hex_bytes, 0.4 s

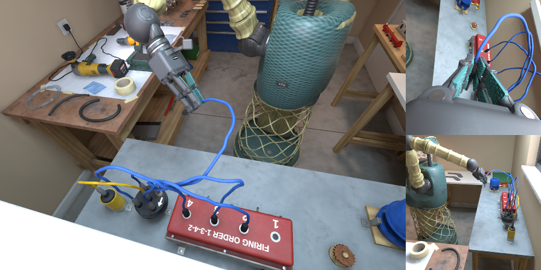R -50 343 383, 50 68 -53, -47 -30 -83, 10. Base. Camera 1536, -6 79 61, 100 8 0

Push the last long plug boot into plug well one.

BC5841AC46619679A1FFF800800800
